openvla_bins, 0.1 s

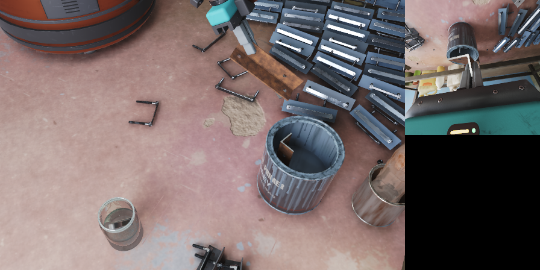R 106 -191 782, 50 70 51, 44 -71 54, 3. Camera 872, 0 -59 -80

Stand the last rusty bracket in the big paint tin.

138 135 121 129 134 134 13
